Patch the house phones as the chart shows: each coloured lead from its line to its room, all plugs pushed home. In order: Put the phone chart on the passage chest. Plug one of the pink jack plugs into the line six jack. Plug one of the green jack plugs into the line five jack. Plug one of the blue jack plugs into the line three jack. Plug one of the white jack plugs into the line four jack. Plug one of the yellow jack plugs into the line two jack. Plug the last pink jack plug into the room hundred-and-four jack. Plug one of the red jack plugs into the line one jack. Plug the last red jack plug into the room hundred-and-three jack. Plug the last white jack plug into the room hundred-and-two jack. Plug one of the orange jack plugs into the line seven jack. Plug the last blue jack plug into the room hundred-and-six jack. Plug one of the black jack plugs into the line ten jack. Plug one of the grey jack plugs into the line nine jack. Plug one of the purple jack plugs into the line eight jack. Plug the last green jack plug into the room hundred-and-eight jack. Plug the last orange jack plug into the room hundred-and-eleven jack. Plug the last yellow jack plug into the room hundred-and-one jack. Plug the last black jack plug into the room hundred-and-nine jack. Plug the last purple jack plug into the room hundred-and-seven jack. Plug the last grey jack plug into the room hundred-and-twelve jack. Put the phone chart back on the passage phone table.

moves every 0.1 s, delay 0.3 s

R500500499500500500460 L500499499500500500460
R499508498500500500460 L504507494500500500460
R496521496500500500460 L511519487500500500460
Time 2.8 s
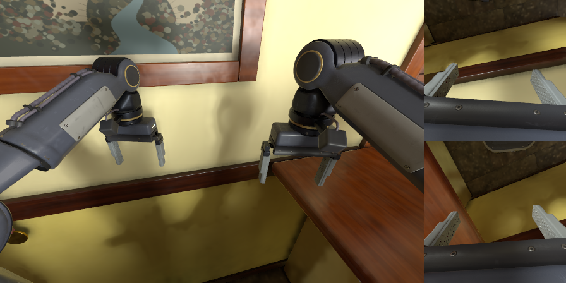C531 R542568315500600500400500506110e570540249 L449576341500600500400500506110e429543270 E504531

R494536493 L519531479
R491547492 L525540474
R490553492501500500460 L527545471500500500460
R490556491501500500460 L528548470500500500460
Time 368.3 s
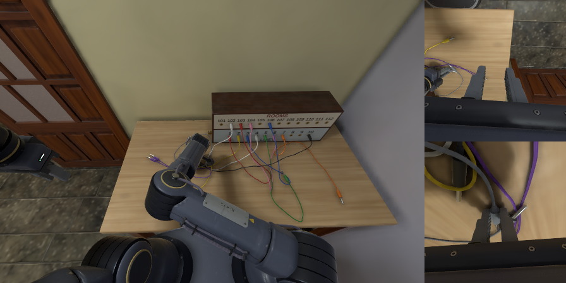C552 R466691357466593511469500405013e475597283 L402600295501599510400501504028e420543213 E500552

hold
hold
hold
hold
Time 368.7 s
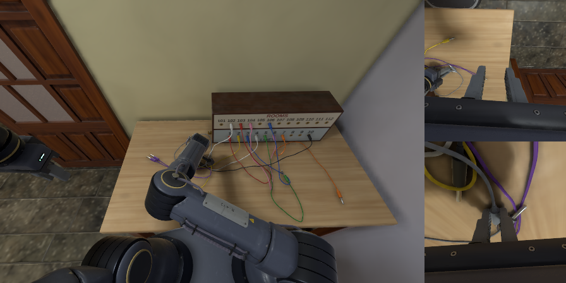C552 R466691357466593511469500405013e475597283 L402600295501599510400501504028e420543213 E500552

R513498496
R525496492
R532494489e503491502
R531490489e503489500
R523476492e503483496
R514462495e504477492
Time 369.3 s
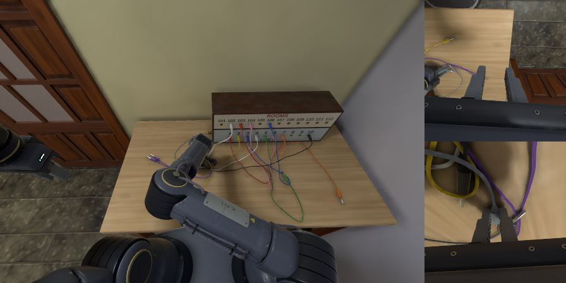C552 R472690355466593511469500405013e475594284 L402600295501599510400501504028e420543213 E500552

R513454499500501500500e505474491
R520453501499502500500e508474495
R531454503499504500500
R542456505500506500500
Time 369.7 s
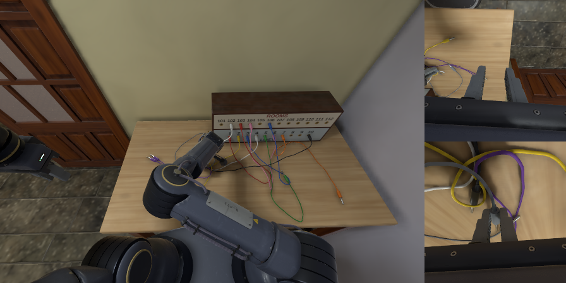C552 R480681352466593511469500405013e476588282 L402600295501599510400501504028e420543213 E500552

R550459507500508500500
R554462508500510500500e519479512
R557469508500513500500e518484515
R559474508500515500500e519487517
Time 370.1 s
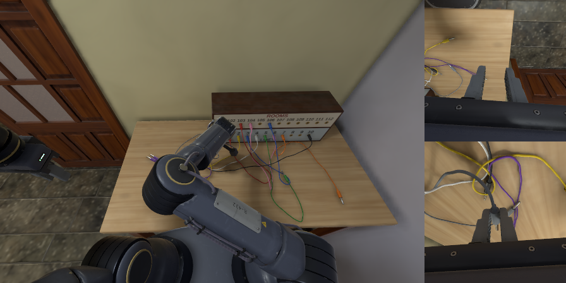C552 R492663354467593513464500407013e481577281 L402600295501599510400501504028e420543213 E500552

R562480509500517500500e522489521
R564487510500519500500e523493524
R566493509500520500500e523497527
R566497509500521500500e524500529
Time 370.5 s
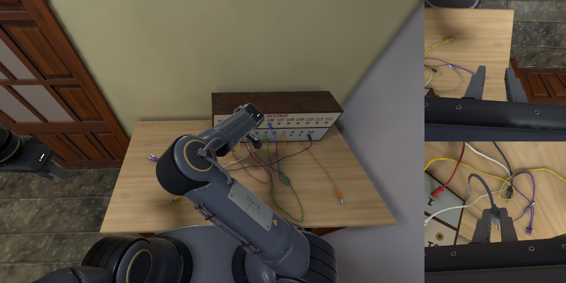C552 R514649357469593518449500414013e489569287 L402600295501599510400501504028e420543213 E500552

R566499509500522499500e526503530
R565499510500522499500e528504529
R566500509500522500500e531505529
R567500509500522500500e534507528
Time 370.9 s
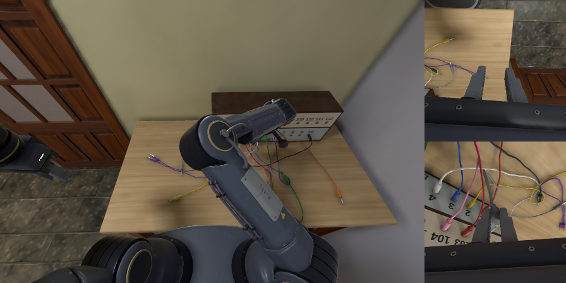C552 R541646362475593526427499432013e499567299 L402600295501599510400501504028e420543213 E500552

R566503508500521499500e535509527
R566507508501520499500e537512527
R565513508501518500500e540516528
R561520507500515500500
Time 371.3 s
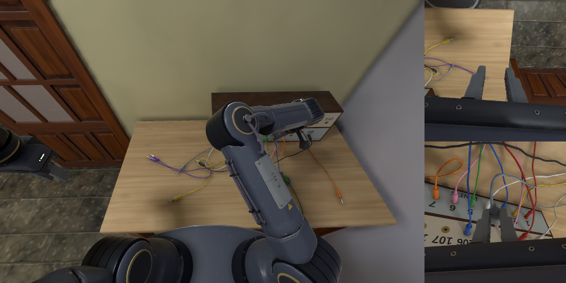C552 R568646366484593532409499458013e512569311 L402600295501599510400501504028e420543213 E500552

R559528507500513499500
R555534507501510499500
R549537507501508500500
R542538508501506500500e538533516
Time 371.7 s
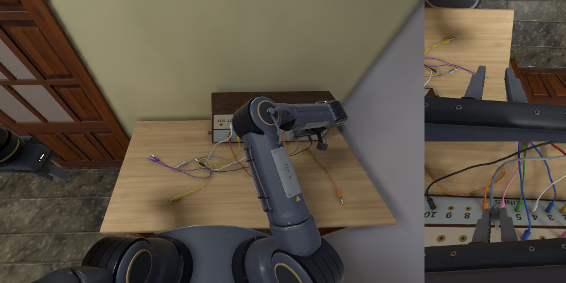C552 R594651370493594535402499483013e528575322 L402600295501599510400501504028e420543213 E500552

R528534512
R514529516500502499500
R505524518
R501520516
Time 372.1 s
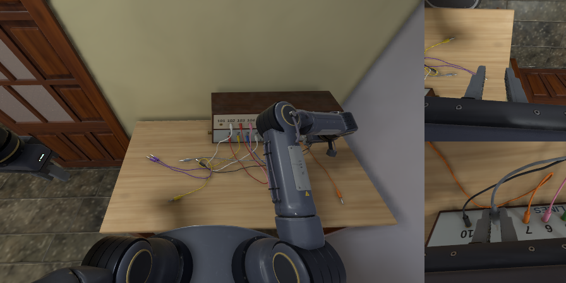C552 R616668373498593535400499496013e548589331 L402600295501599510400501504028e420543212 E500552

R499512510
hold
hold
hold
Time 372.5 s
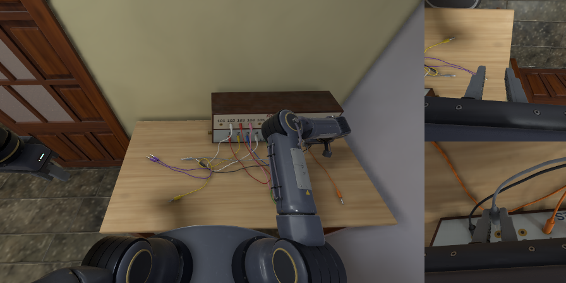C552 R619678380499594535400500497013e551596332 L402600295501599510400501504028e420543212 E500552

hold
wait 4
R500498502
R500497504
R500497506
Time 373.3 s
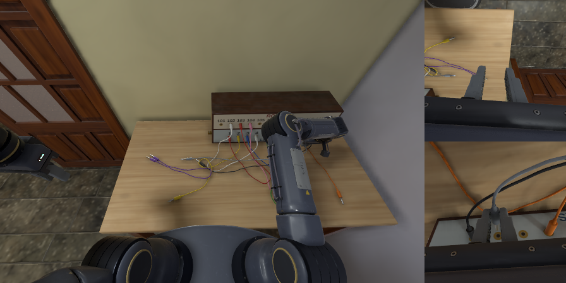C552 R619678381499593535400500497013e551596333 L402600295501599510400501504028e420543212 E500552

R500499506
R500500506
R501499505
R501499504
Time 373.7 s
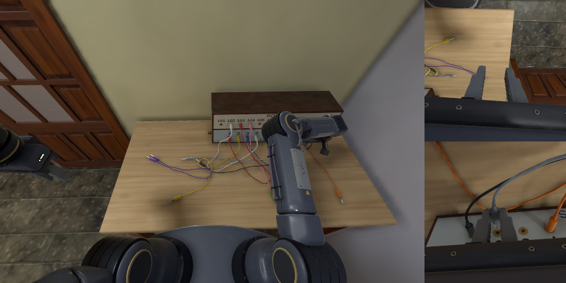C552 R618677383499594535400500497013e552597333 L402600295501599510400501504028e420543212 E500552

R500499503
hold
hold
hold
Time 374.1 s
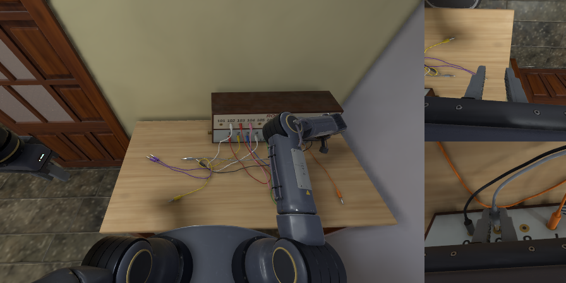C552 R619677385499594535400500497013e552597333 L402600295501599510400501504028e420543212 E500552

hold
hold
R500500504
R500500509
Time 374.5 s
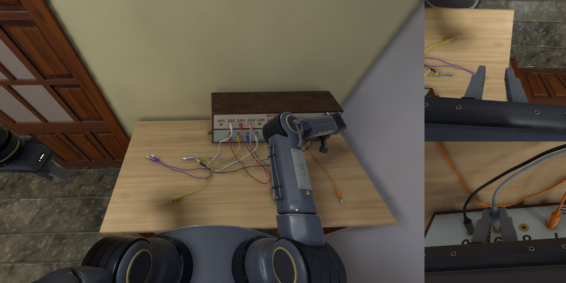C552 R618677386499593535400500497013e552597333 L402600295501599510400501504028e420543213 E500552

R500500511
R500499511
R500499514
R500499517
R500499520
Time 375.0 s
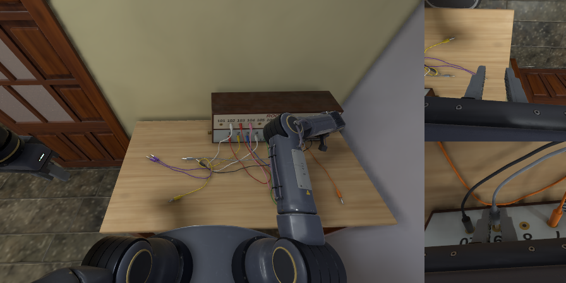C552 R618677388498594534400499497013e554599333 L402600295501599510400501504028e420543213 E500552

R501498518
R500497514
R500496514
R500496513
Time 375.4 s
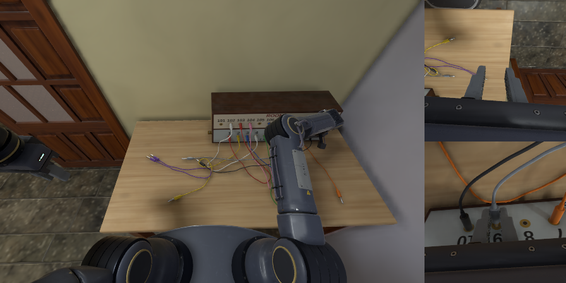C552 R618678391498594534400499497014e555600334 L402600295501599510400501504028e420543213 E500552

hold
hold
hold
hold
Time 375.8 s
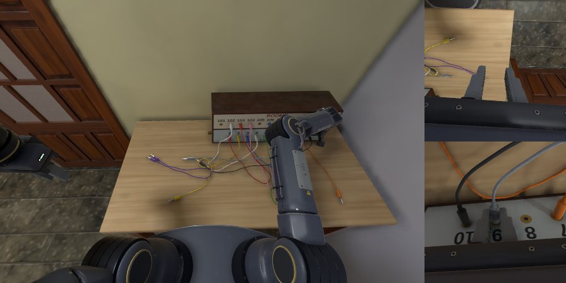C552 R618678393498594533400499497013e556601334 L402600295501599510400501504028e420543213 E500552

R500496507
R500496509
hold
R501496509
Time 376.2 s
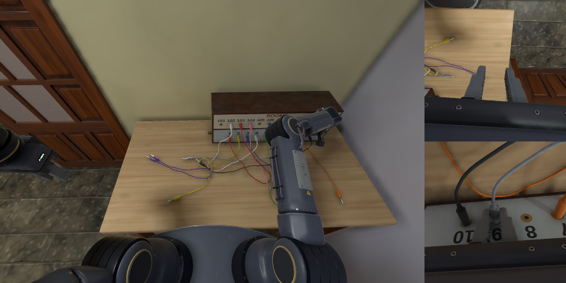C552 R618678394499594534400500497013e555601333 L402600295501599510400501504028e420543213 E500552

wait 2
R500497505
R500498502
R500499500
R500499499502500500516
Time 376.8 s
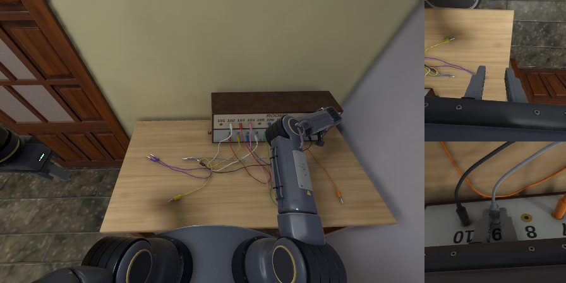C552 R618678394499594534400500497013e556601334 L402600295501599511400501504028e420543213 E500552

hold
hold
hold
hold
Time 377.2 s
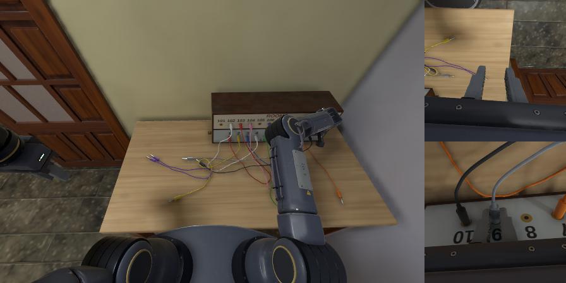C552 R618678393499594535400500497013e555601333 L402600295501599510400501504028e420543213 E500552

hold
R500500499
hold
hold
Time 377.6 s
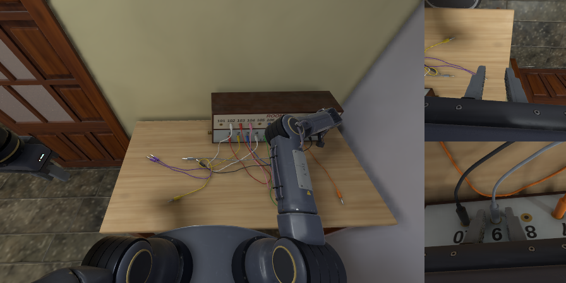C552 R618678393499594535400500497029e555600333 L402600295501599510400501504028e420543212 E500552

R500499499
hold
R500497498 L500501500500499500487
R500487492 L502508508501496500500
R500476484e491485498 L504517518501492500500
R499469477 L507528529502487500500
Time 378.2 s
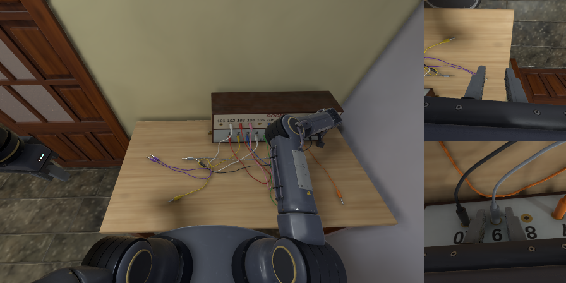C552 R618678393499593535400500497029e555600333 L402600295501599510400501504028e420543212 E500552

R497467470499499500500 L509536537503483500500
R493463459497499500500 L510540542503480501500
R489459449496499500500 L510541544503479501500
R487457443495499500500e474464485 L510542544504479501500
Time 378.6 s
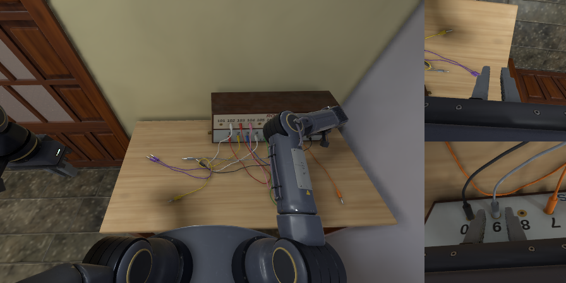C552 R618670388499593536400500497029e552595332 L403606302500599511400500493015e420540219 E500552

R487457441494499500500e476467483 L510541543504480501500
R487457441494498500500e478468481 L510541544504480501500
R487456440495498500500e479468478 L510542545504480502500
R487457441495499500500e480470477 L510541544503480502500
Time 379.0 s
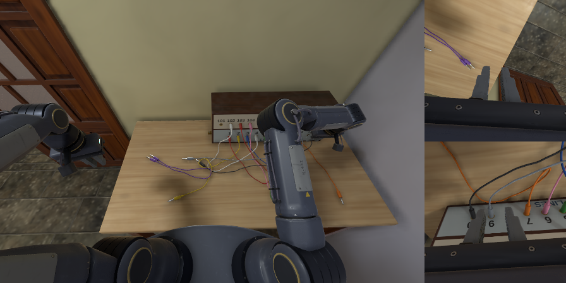C552 R614652366499595531400500496029e540576325 L408626322494599514408500462015e420534246 E500552

R487457440494499500500e481473477 L510541543503480502500
R487456440494498500500e482475476 L510541545503479502500
R486456439494498500500e483477476 L510541545503479502500
R487457441494499500500e485481477 L510539542503480502500
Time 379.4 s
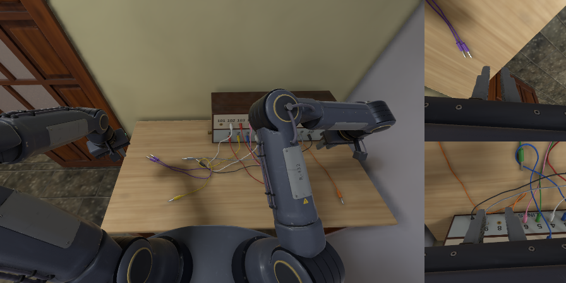C552 R609636345499597525400500494029e534566318 L411641338488598515420499440015e422535267 E500552

R487457441494499500500 L509536539503482502500
R488458442494499500500 L507529531502486502500
R488460444495499500500 L506520522502490502500
R491466454496499500500 L503510512
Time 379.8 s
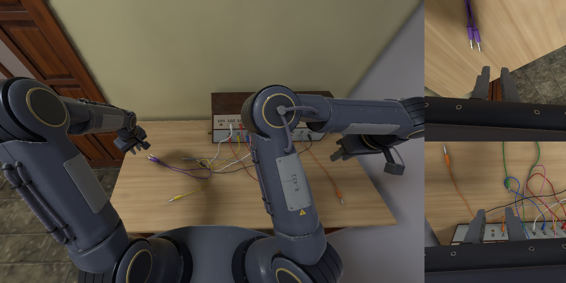C552 R603619320499598518400500492029e526556307 L415659356481597513441499419015e429545294 E500552

R493476466496499500500 L501502504501498500500
R497487482 L500499500
hold
hold
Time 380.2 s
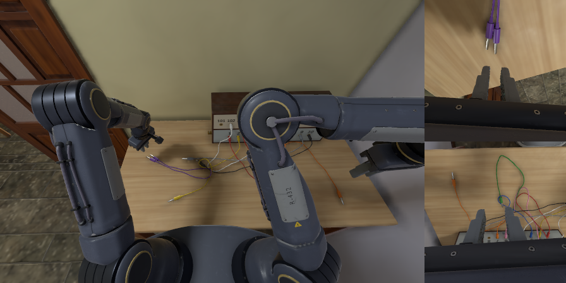C552 R598603299499599513400500490029e522551299 L417668366477597512454500411015e436553307 E500552

hold
hold
hold
L500499498
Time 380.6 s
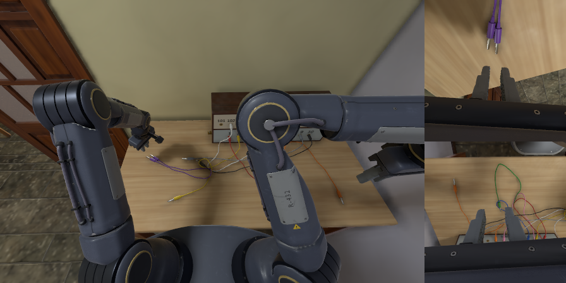C552 R598600295499599510401500490029e521550298 L417668367477597512454500411015e436553307 E500552

L500498498
hold
hold
hold
L493510502
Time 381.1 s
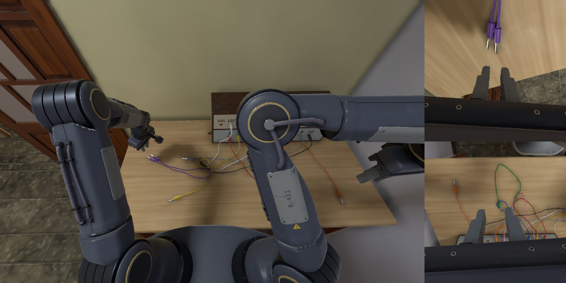C552 R598600295499599510401500490029e522550298 L417668366477597512454500411015e436553307 E500552

L485520506
L478529510
L476533512
L480532509
L486528505
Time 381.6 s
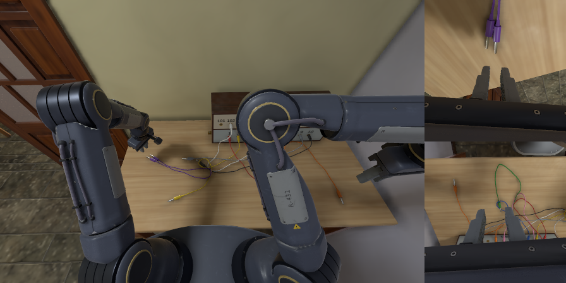C552 R598600295499599510401500490029e521550298 L414672368477597512454500411015e434556309 E500552

L494523502
L499521500
L506513496
L512506493
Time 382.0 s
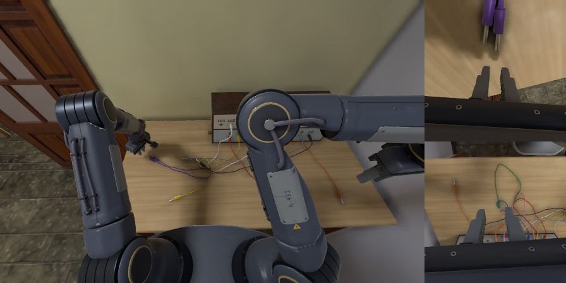C552 R598600295499599510401500490029e522550298 L406686372477597512454500411015e430568318 E500552

L516500492
L514500492500500501500
L509499494
hold
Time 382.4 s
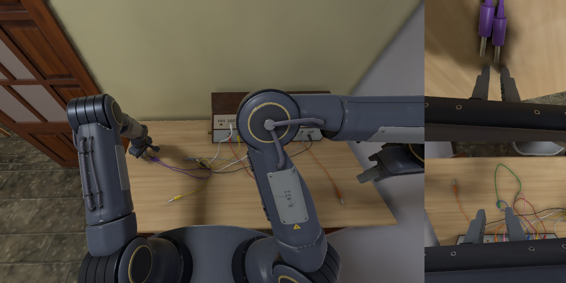C552 R598600295499599510401500490029e522550298 L408691370477597512454500411015e432570319 E500552

hold
hold
L500499499500500500484
hold
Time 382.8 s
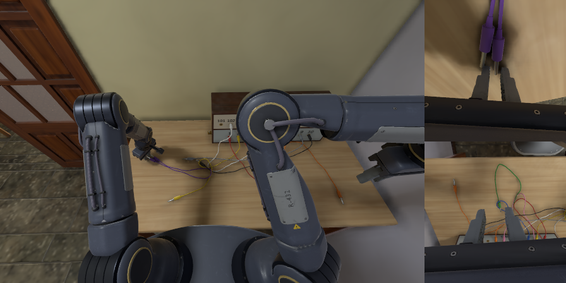C552 R598600295499599510401500490029e521550298 L412691369477597512454500411015e435569320 E500552

hold
hold
hold
hold
hold
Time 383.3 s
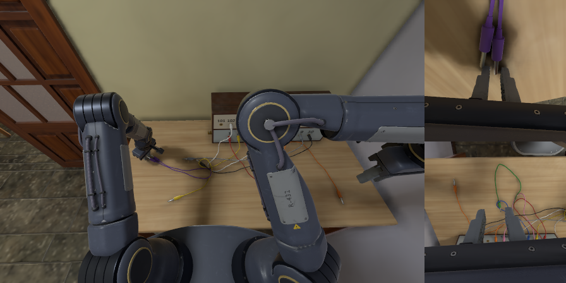C552 R598600295499599510401500490029e522550298 L412691369477597512454500411012e435569320 E500552

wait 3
L504498488
L509496476
L512494467
L513494465
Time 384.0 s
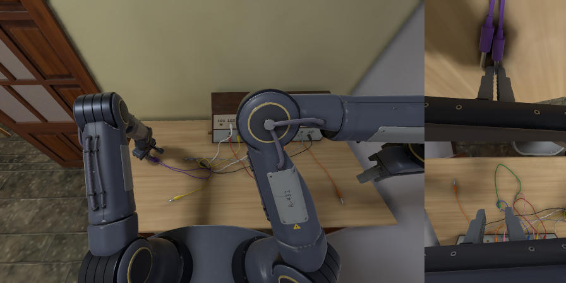C552 R598600295499599510401500490029e522550298 L412691368477597512454500411005e435569320 E500552

L511498469
L509502475
L505503486
L502501494
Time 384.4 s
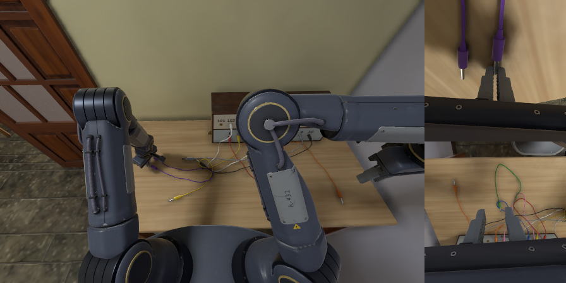C552 R598600295499599510401500490029e521550298 L417689356477596512454500411005e440563316 E500552

hold
hold
L500500499500500500519
L501498499
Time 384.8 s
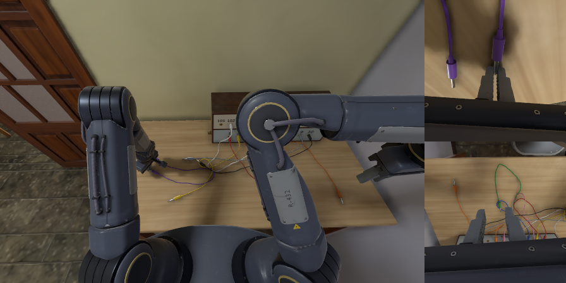C552 R598600295499599510401500490029e521550298 L418690351477597512454500411005e444561316 E500552

L501488499
L500476499500500499523
L500465500
L500459499
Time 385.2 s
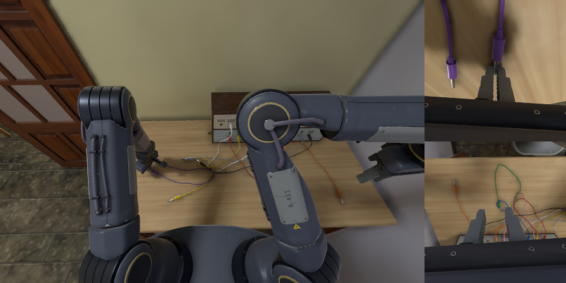C552 R598600295499599510401500490029e521550298 L419690351477597512454500411005e444561316 E500552

L501454500
L500455499
L500462499
L499471499
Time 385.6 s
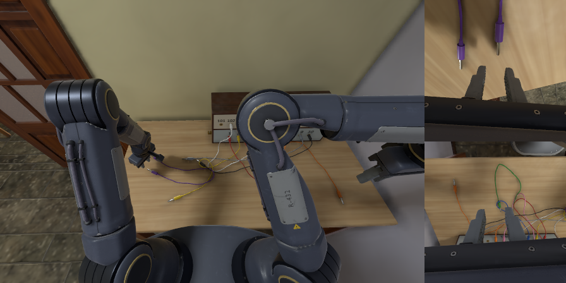C552 R598600295499599510401500490029e521550298 L419673351478597512454500411028e440549303 E500552

L500485500
L500494500
hold
hold
